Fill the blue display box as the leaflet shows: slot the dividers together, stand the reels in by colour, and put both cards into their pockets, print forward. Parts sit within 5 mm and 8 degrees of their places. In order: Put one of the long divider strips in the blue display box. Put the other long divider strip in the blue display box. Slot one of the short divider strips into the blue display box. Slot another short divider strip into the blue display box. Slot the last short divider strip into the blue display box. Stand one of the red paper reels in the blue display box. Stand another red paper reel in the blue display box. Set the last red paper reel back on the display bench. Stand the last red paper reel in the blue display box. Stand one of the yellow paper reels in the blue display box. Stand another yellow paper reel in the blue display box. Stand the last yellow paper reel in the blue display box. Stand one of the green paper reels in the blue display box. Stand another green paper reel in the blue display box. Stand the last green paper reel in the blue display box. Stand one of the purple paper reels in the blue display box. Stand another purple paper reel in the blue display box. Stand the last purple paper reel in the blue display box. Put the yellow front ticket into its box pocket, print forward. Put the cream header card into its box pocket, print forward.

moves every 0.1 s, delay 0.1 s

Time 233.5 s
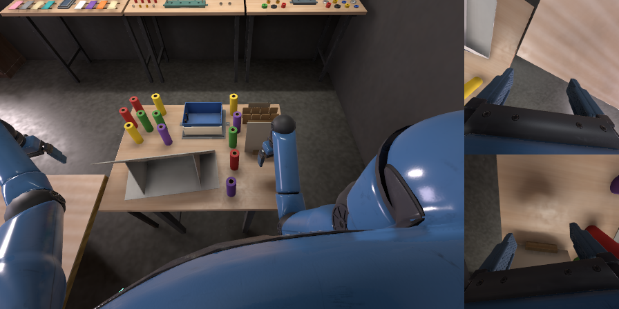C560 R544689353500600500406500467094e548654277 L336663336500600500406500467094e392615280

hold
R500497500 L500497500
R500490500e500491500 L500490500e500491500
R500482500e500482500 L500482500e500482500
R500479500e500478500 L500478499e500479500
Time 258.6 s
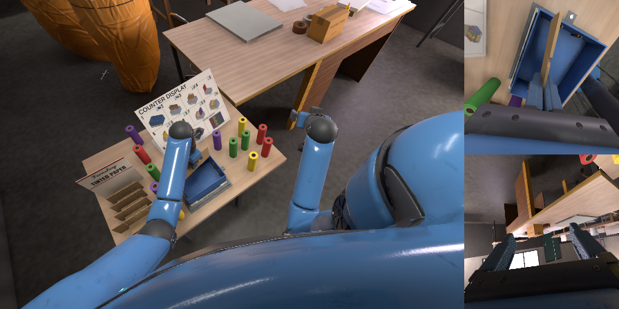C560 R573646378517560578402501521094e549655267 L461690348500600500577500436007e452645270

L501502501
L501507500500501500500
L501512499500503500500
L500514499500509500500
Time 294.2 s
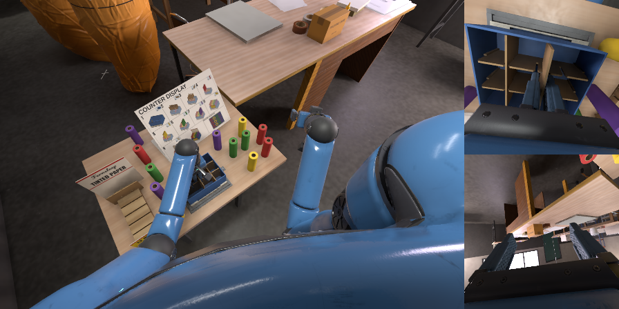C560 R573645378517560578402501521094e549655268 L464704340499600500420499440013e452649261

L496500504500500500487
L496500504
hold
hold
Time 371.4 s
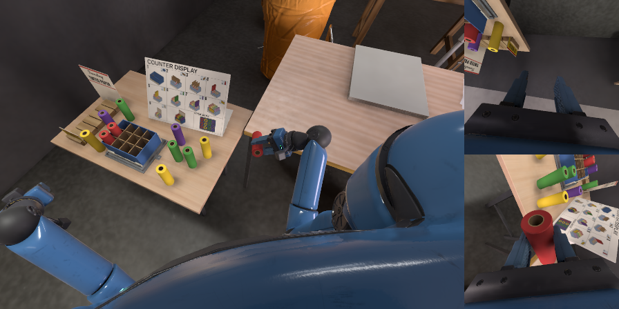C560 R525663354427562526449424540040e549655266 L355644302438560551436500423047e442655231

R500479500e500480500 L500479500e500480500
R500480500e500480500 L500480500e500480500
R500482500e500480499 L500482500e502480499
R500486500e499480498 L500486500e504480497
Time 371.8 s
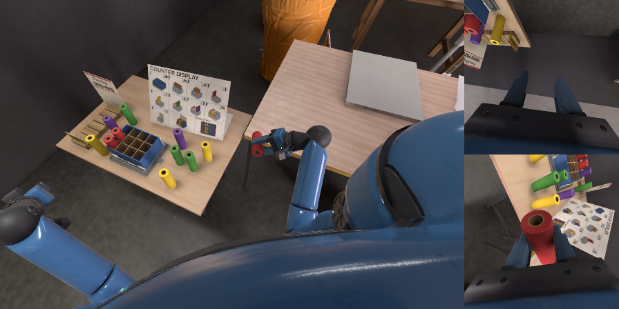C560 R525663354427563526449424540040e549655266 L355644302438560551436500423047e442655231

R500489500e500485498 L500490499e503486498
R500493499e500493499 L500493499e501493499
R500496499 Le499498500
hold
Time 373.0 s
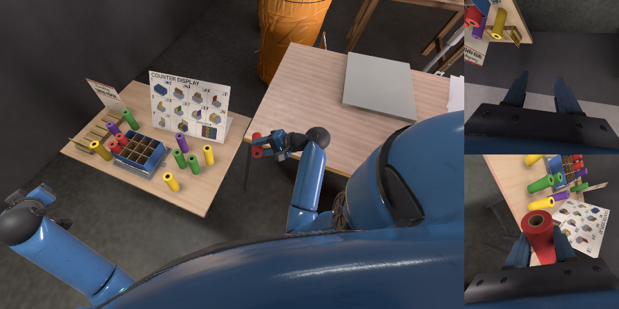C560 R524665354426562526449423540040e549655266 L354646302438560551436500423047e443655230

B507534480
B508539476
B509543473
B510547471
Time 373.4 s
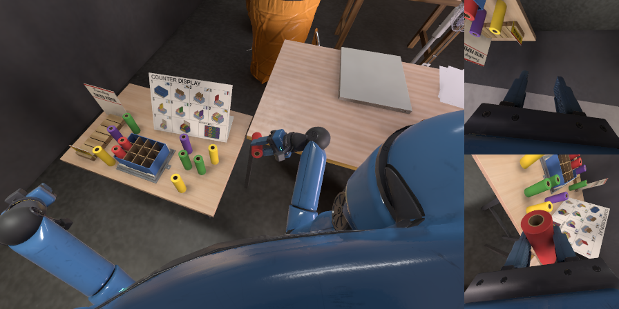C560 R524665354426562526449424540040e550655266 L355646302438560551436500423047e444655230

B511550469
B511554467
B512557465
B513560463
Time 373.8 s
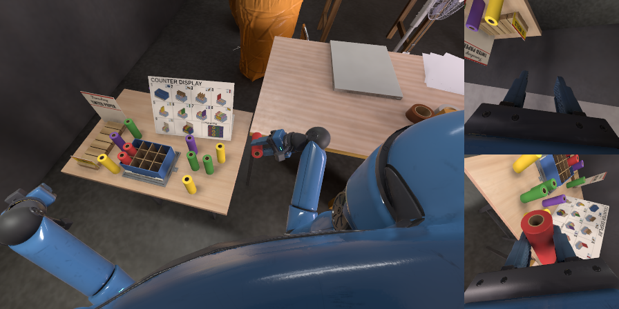C560 R524665354426562526449424540040e551655267 L355646302438560551436500423047e445655230

B514562462
B514565461
B515566460
B515566459
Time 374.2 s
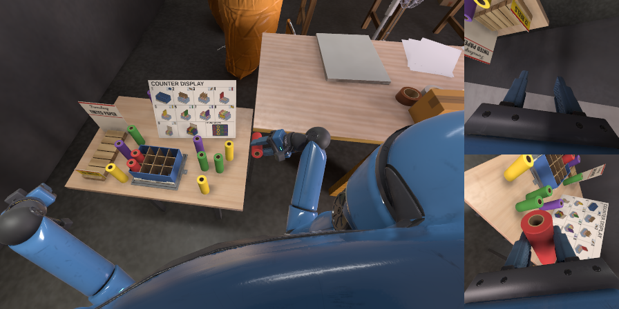C560 R524665354426562526449423540040e552655267 L355646302438560551436500423047e446655230

B515566459
B515567459
B515566459
B515564460
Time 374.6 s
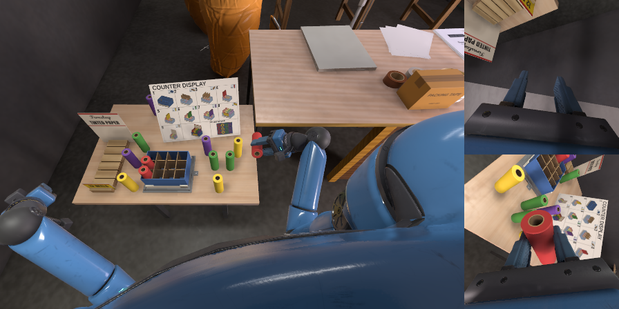C560 R525665354427562526449424540040e552655267 L355646302438560551436500423047e446655230

B514564461
B513562463
B513559464
B513556465
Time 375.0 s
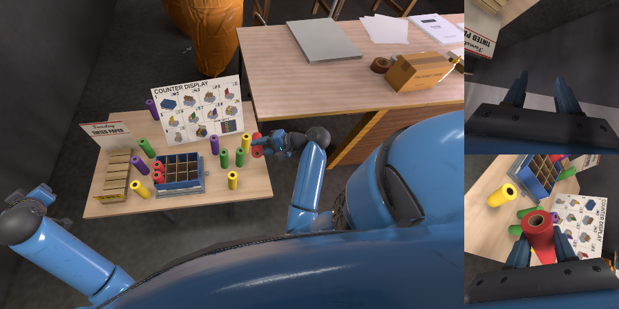C560 R525665354427563526449424540040e552655267 L355646302438560551436500423047e446655230

B512553467
B510549470
B509545472
B509541475
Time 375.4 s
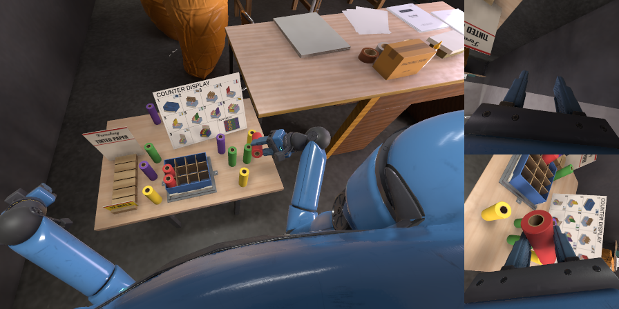C560 R525665354427563526449424540040e552655266 L355646302438560551436500423047e446655230

B508537478
B506532481
B505527483
B504522486
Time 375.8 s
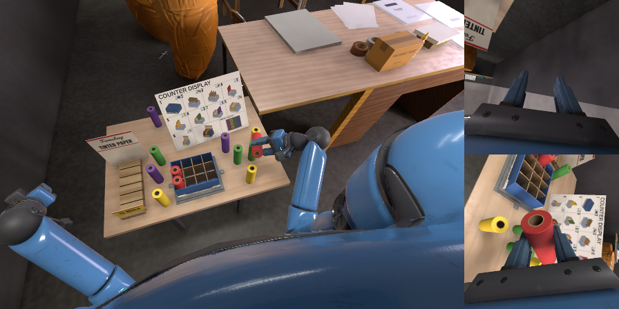C560 R525665354427563526449424540040e551655266 L355646302438560551436500423047e445655230

B503516490
B502511494
hold
hold
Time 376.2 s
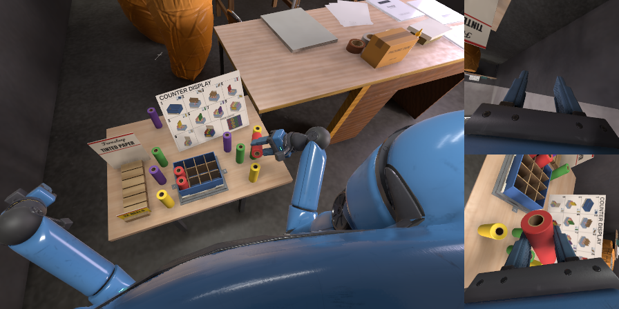C560 R525665354427563526449424540040e550655266 L355646302438560551436500423047e443655230

hold
hold
hold
hold
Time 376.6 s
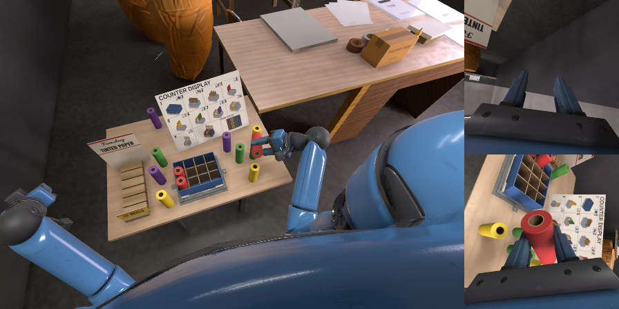C560 R524665354426562526449424540040e548655265 L355646302438560551436500423047e442655230

R502502501498502501500
R506506503495504502500
R513510507491506504500
R518513509488509505500
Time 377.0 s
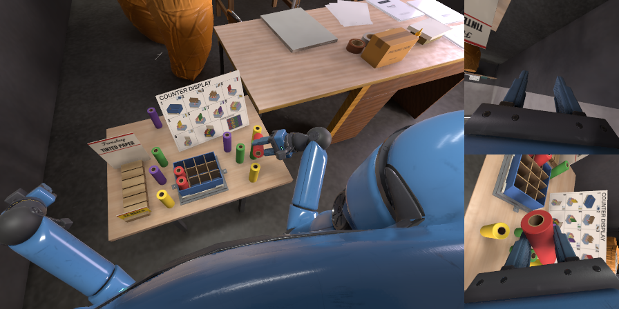C560 R527667355426562526453425546040e550655266 L355646302438560551436500423047e443655230

R520513510487510505500
R520512511486510506500
R519510510486511507500
R517510510486510507500
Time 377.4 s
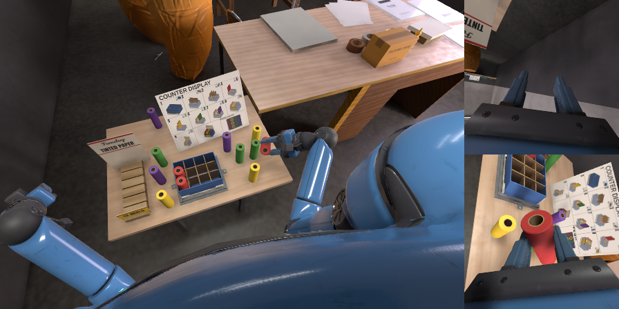C560 R535672359424560524469433567040e551655271 L355646302438560551436500423047e442655230

R513511509486509507500
R509514508486509508500
R506517508486508508500
R503518507485507508500
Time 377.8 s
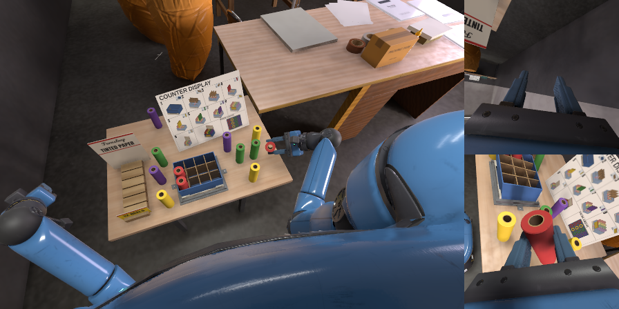C560 R541678363420556523487447584040e555654277 L355646302438560551436500423047e442655230

R502518506485508508500
R502518506485508507500
R504517506485507507500
R506515505485507507500
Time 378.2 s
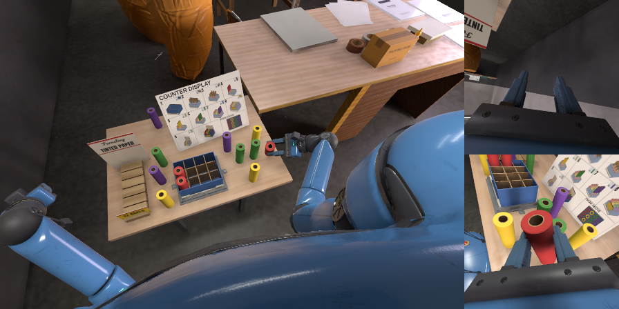C560 R541686366416551520501465594040e557653282 L355646302438560551436500423047e442655230

R507514504485508507500
R508516503485508507500
R507521502487507506500
R506525501489506504500
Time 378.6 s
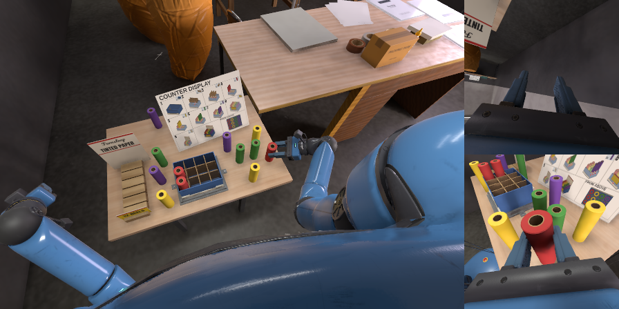C560 R545694368412545518516491598040e560651287 L355646302438560551436500423047e442655230

R504522500494503502500
R501517500498501500500
R500512500
R500508499
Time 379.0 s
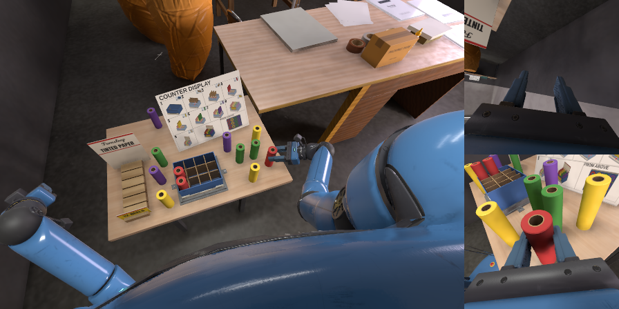C560 R546704368412543518520500598040e563650291 L355646302438560551436500423047e442655230

R500504499
R500501500500500500522
R500500500
hold
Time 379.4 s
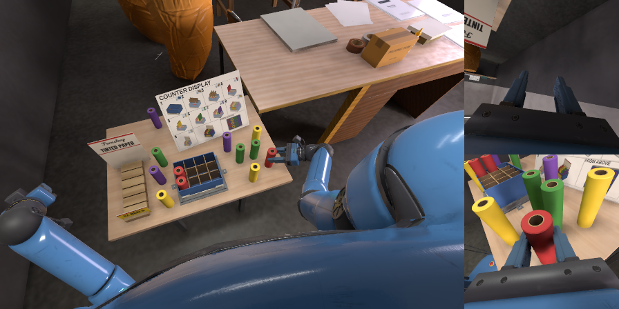C560 R546705368412544518520500598040e563649292 L355646302438560551436500423047e442655230

hold
hold
hold
R500498500
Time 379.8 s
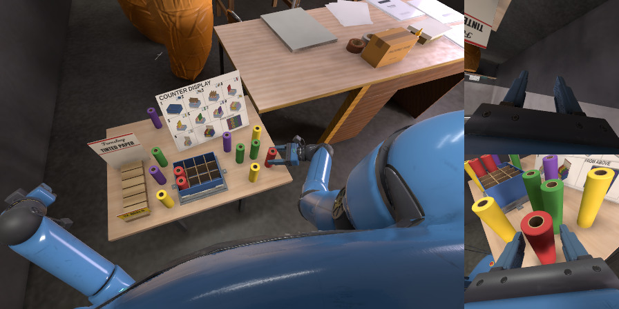C560 R546705368412544518520500598062e564649292 L355646302438560551436500423047e442655230

R500492500
R500484500
R500472500
R500464499
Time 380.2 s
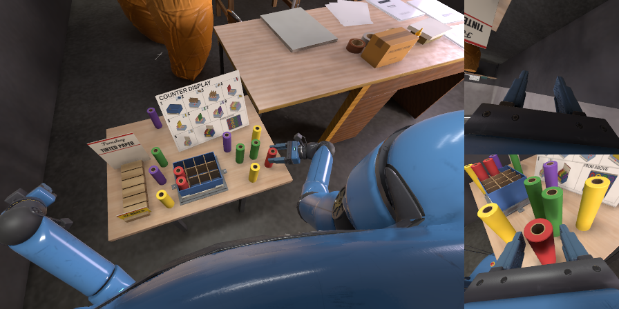C560 R546700368412544518520500598062e563650290 L355646302438560551436500423047e442655230

R500469499
R499479500
R499490500
R500497500
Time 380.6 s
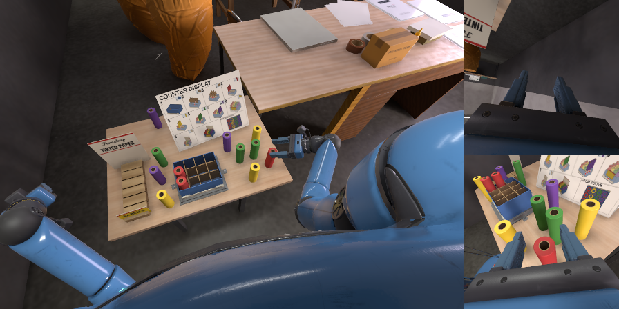C560 R546689368412544518520500598062e561651287 L355646302438560551436500423047e443655230

hold
hold
R500497500501499498500
R500494500501497495500
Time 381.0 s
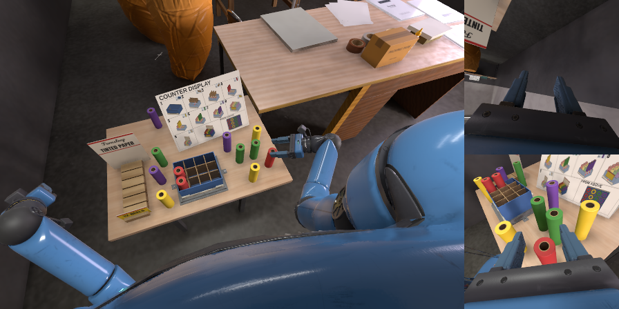C560 R546688368412544518520500598062e561651287 L355646302438560551436500423047e442655230

R500496500502495491500
R500498500503493487500
R500500500503492485500
R501500501504492484500
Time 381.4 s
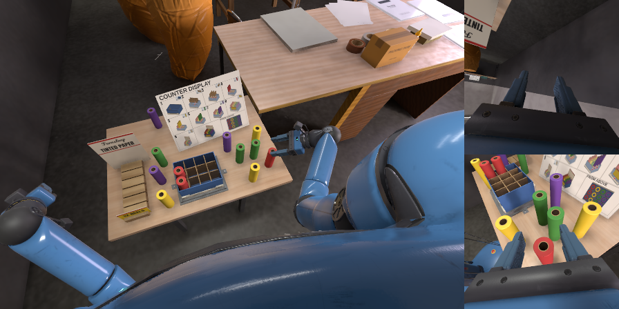C560 R546687368419557513511494599062e560651288 L355646302438560551436500423047e442655230

R501500501504492484500
R501499500503492484500
R501498499503492484500
R501498500503492485500
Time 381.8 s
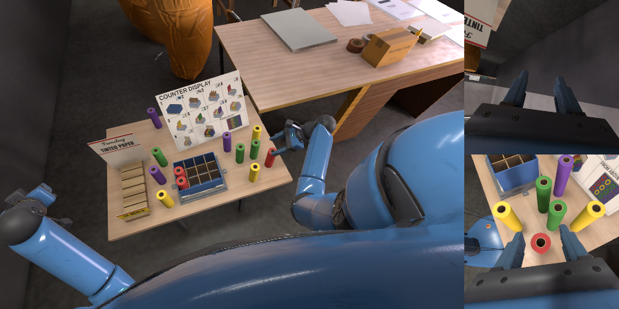C560 R547686368434575507496488599062e558651289 L355646302438560551436500423047e442655230

R501499500503492485500
R502498500503492484500
R502497500503492484500
R502497500503491484500
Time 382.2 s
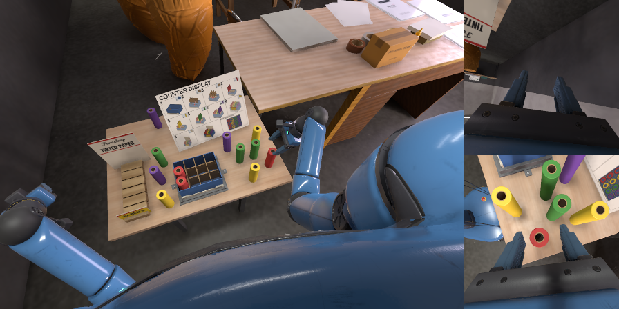C560 R547686368454589504481486597062e556651290 L355646302438560551436500423047e442655230

R503497500503492484500
R503496501503492485500
R502496500503492485500
R502496500503492484500
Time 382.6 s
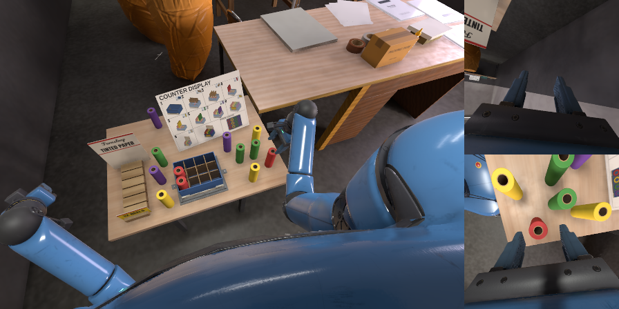C560 R548684369476597503465488593062e553651291 L355646302438560551436500423047e442655230

R503496501502492484500
R503495501502492484500
R503496501503492485500
R502500501503492486500
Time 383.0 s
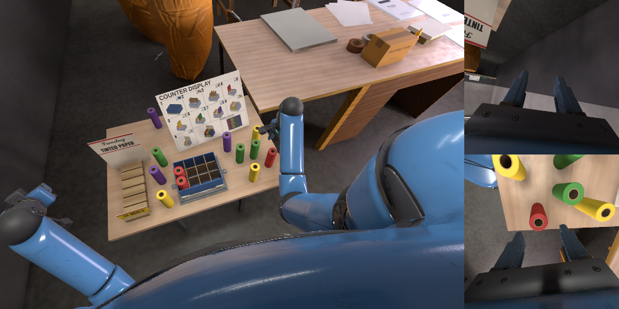C560 R550682369500600506452495587062e549651291 L355646302438560551436500423047e442655230

R501506500502495490500
R501511499501497494500
R501508500
hold
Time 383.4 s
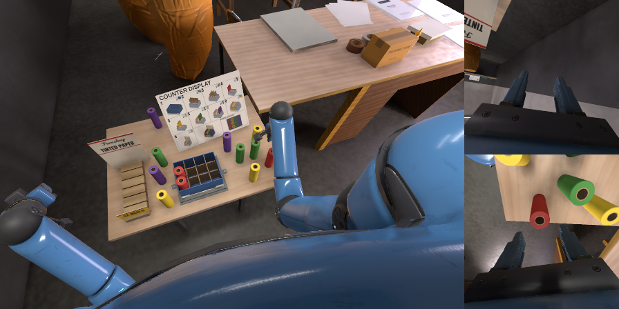C560 R550685369513599508445500584062e547652288 L355646302438560551436500423047e443655230

R500500500
hold
R500501499
R500506499
R500513500
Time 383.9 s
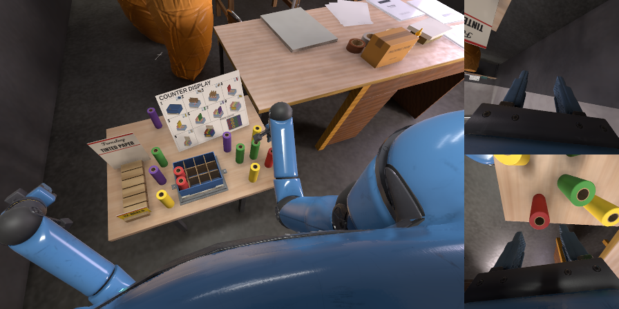C560 R550686369513599509445500584062e547652288 L355646302438560551436500423047e442655230

R500522500
R501527499
R501524499
R500516499501500499500
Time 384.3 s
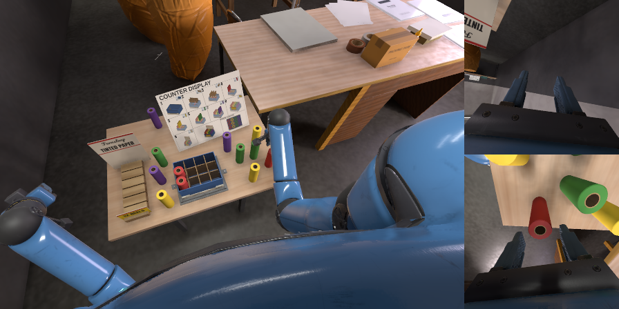C560 R550695369513599508445500584062e547652286 L355646302438560551436500423047e442655230

R499508499
R500502500500500500500
hold
R500499500500500500460
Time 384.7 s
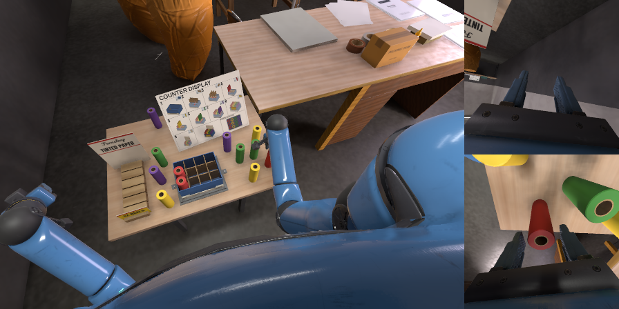C560 R550699369513599509445500584062e547653285 L355646302438560551436500423047e442655230

R500500500500500500460
R500500500500500500460
hold
hold
R500499499500500500460
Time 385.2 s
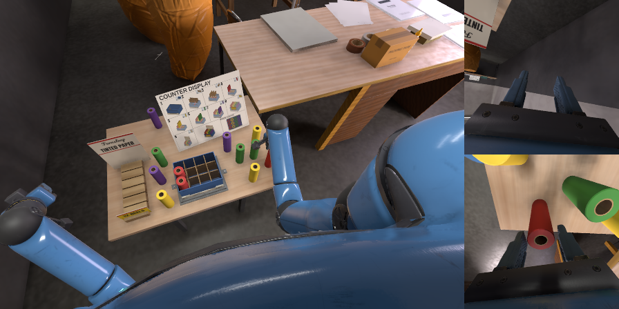C560 R550699369513599509445500584048e547653285 L355646302438560551436500423047e442655230

R500499499500500500490
R500500500500500500490
R500498500500500500490
R500491500
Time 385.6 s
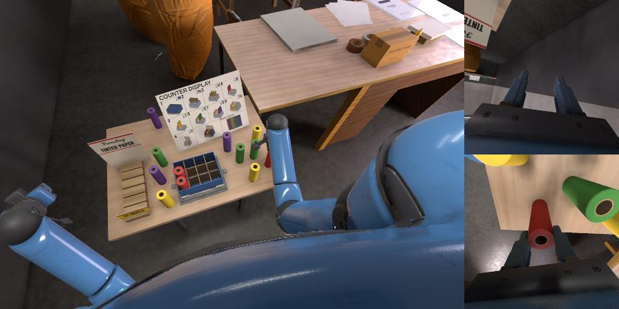C560 R550699369513599509445500584040e547653284 L355646302438560551436500423047e442655230

R500482500
R497468499502499499500
R493456497503497497500
R487452494505495495500
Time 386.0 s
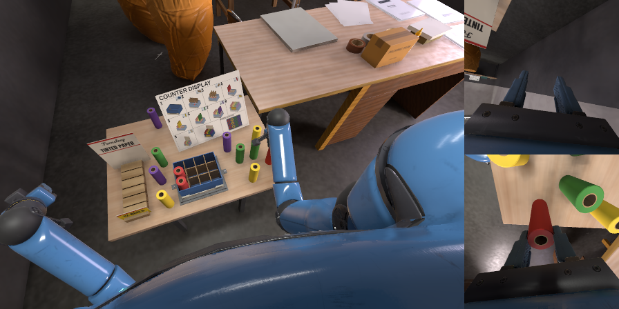C560 R549689368514598511444499583040e547653285 L355646302438560551436500423047e442655230

R481453491508494494500
R473458489510493493500
R466463490511492493500
R458472495510493494500
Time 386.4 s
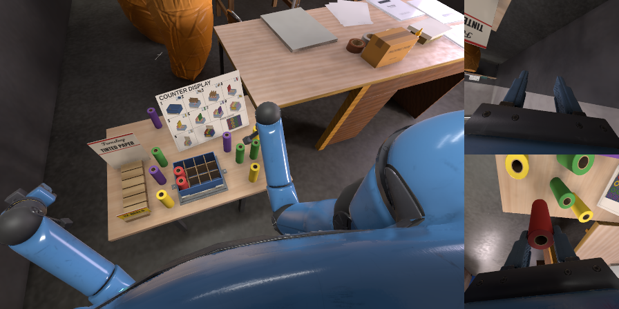C560 R539669364522594526436494577040e544653283 L355646302438560551436500423047e442655230

R452482501508494496500
R448490506505494498500
R447496508503494500500
R446498507500494502500
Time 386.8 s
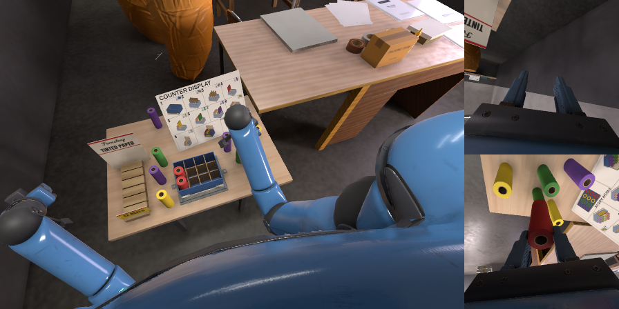C560 R518662365524589538428490569040e537652284 L355646302438560551436500423047e442655230

R446499505497493503500
R446500502495493504500
R446502500494493504500
R446504498493493503500
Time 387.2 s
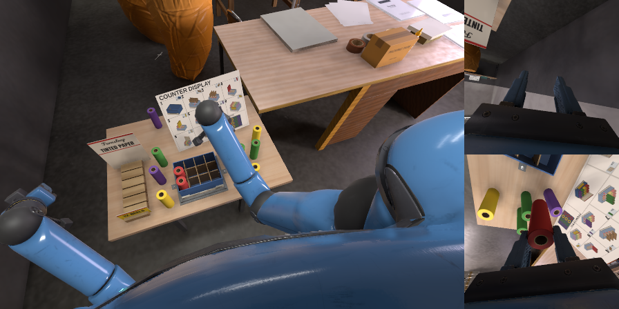C560 R494662367517592535422491562040e527648291 L355646302438560551436500423047e442655230

R447506497494494502500
R448507495495494502500
R448507493495494501500
R447504492494494501500
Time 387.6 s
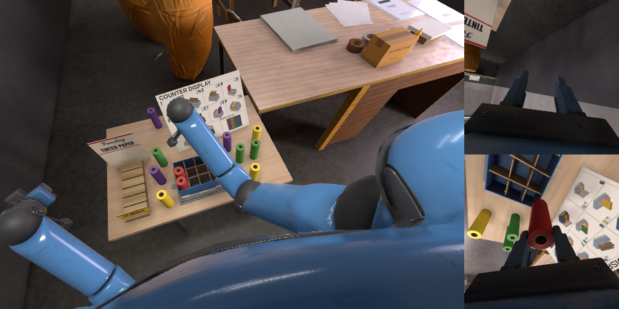C560 R470664366512595528417494555040e516642297 L355646302438560551436500423047e443655230

R448502490493494501500
R451503487492493502500
R456506485491494502500
R473510487493496502500
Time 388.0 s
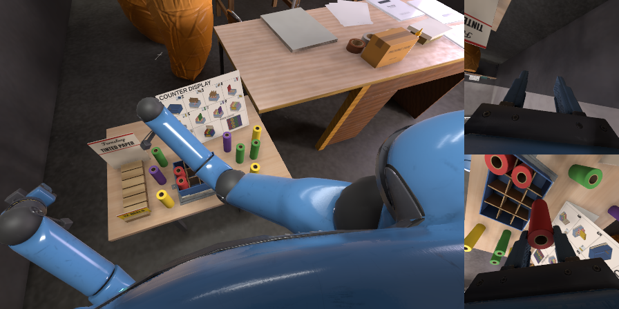C560 R447666361509598518412499547040e503633301 L355646302438560551436500423047e443655230

R490513491
R499510495499499501500
hold
hold
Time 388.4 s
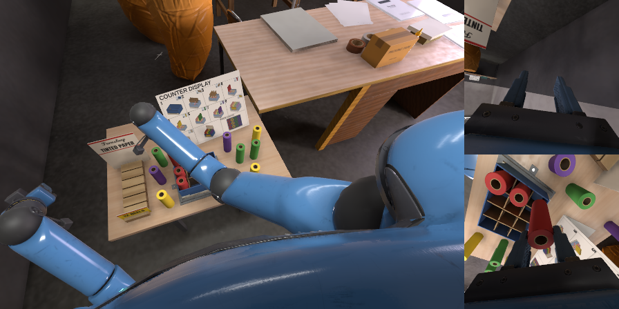C560 R442671358507599514411500545040e499631301 L355646302438560551436500423047e443655230

hold
R502505497
R503510494
R502511495
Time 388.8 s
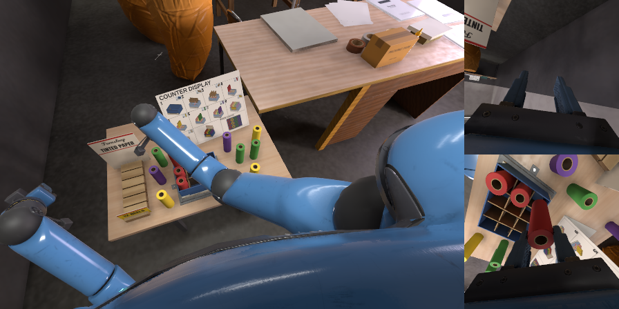C560 R443672357507599514411500545040e500631301 L355646302438560551436500423047e443655230

R502511498500500501500
R501517500
R500526501
R500535500
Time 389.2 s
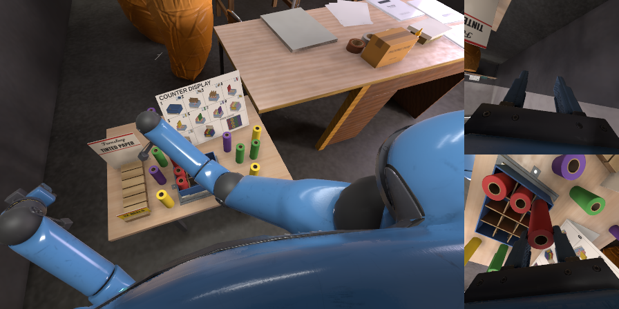C560 R443679356506599514411499545040e501634299 L355646302438560551436500423047e442655230

R500539500
R500534499
R500524499
R500512499
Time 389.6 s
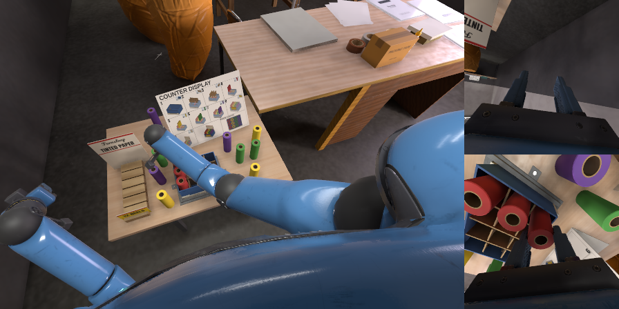C560 R443695356506599514411499545040e502634298 L355646302438560551436500423047e443655230

R501503500
hold
hold
R500501500500500499510
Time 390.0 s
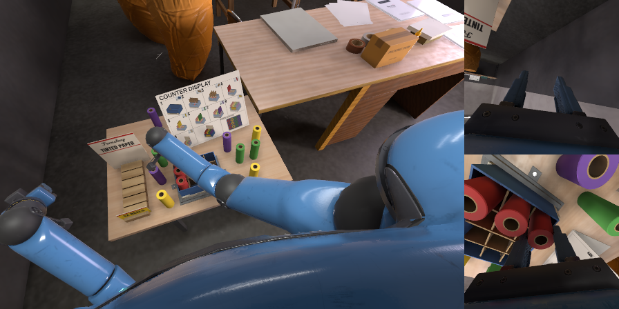C560 R443697356506599514411499545040e502634299 L355646302438560551436500423047e442655231

R500501500500500499506
R501501500500500500500
hold
R500498500
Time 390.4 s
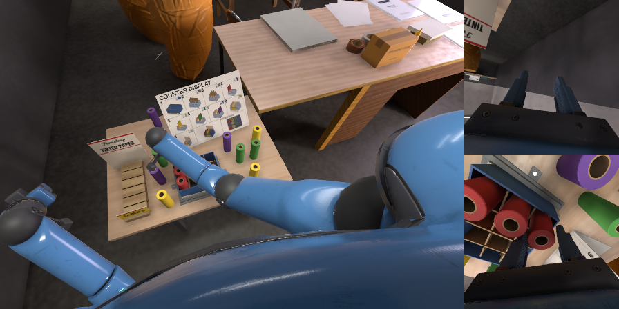C560 R443697356507599514411500545050e502634299 L355646302438560551436500423047e443655230

R500491500
R500483500
R500481500
R500481500500500500517
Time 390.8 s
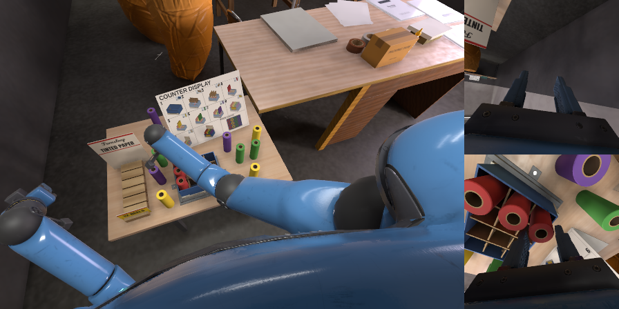C560 R443692356506599514411499545046e503635298 L355646302438560551436500423047e442655230

R501480500
R506481500500498500500
R523485499501493500500
R540490497502489500500
